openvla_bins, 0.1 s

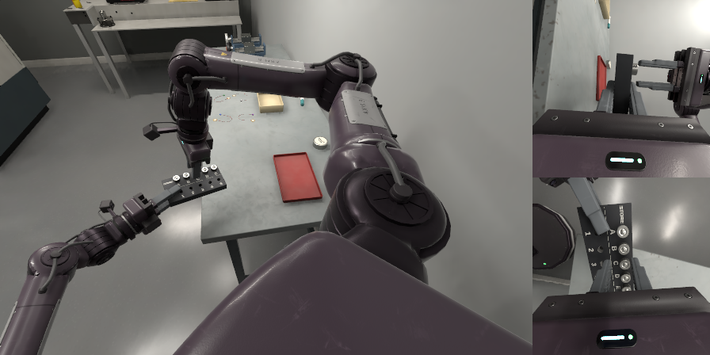R -200 -23 610, -24 62 75, -49 -74 46, 30. L -246 42 609, 64 -54 55, 16 -60 -78, 20. Camera 632, 0 -66 -75

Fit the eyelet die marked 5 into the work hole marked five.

128 126 130 131 133 125 70 128 128 127 128 128 128 0
